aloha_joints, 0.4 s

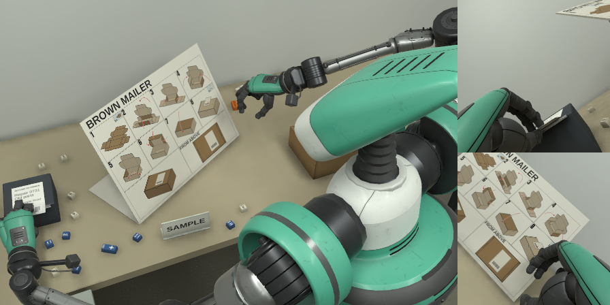R joints 139 63 -144 121 49 -24 60, 536 -185 145, 25 13 -96, 86 42 28, 30, tips 15 24 124, 24 69 125, 6 70 125, -10 40 66, -22 39 60. L joints 34 30 11 56 115 -48 -93, 676 421 83, 76 -32 -56, -52 22 -83, 0, tips 15 -43 123, 24 -55 125, 6 -56 125, -10 -41 57, -21 -41 53. Torso joints 230. Base. Camera -246 612 1089, 52 -48 -70, -68 -74 0
[0.600, 0.532, 0.189, 0.970, 2.013, -0.839, -1.623, 0.00, 0.015, -0.043, 0.123, 0.024, -0.055, 0.125, 0.006, -0.056, 0.125, -0.010, -0.041, 0.057, -0.021, -0.041, 0.053, 2.422, 1.100, -2.512, 2.110, 0.854, -0.411, 1.043, 0.31, 0.015, 0.024, 0.124, 0.024, 0.069, 0.125, 0.006, 0.070, 0.125, -0.010, 0.040, 0.066, -0.022, 0.039, 0.060, 0.230, 0.000, 0.000, 0.000]

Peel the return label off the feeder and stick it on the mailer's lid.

[0.583, 0.584, 0.143, 1.058, 2.015, -0.788, -1.525, 0.00, 0.017, -0.059, 0.116, 0.021, -0.045, 0.121, 0.005, -0.047, 0.120, -0.011, -0.042, 0.057, -0.021, -0.042, 0.051, 2.419, 1.101, -2.512, 2.109, 0.852, -0.410, 1.045, 0.32, 0.015, 0.024, 0.124, 0.024, 0.069, 0.125, 0.006, 0.069, 0.125, -0.010, 0.040, 0.067, -0.021, 0.039, 0.060, 0.231, 0.000, 0.000, 0.000]
